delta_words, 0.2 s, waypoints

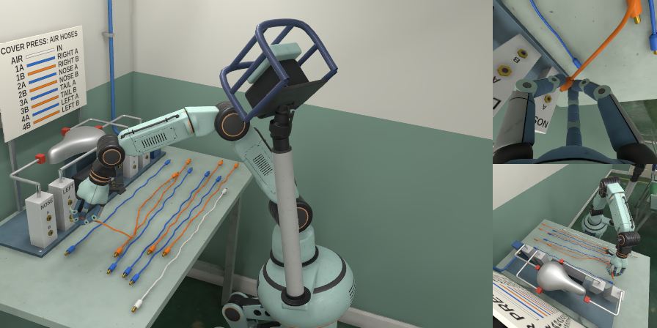R -415 808 1161, -36 93 -5, 17 1 -98, 7, tips 0 -24 146, 2 1 145, -8 1 147. Base. Camera 919, 4 44 90, 100 -10 0

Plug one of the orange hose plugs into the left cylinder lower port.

R left 5 down 7 away 25 cw 9 open 13t500518492i478488482m528488479 B500500500
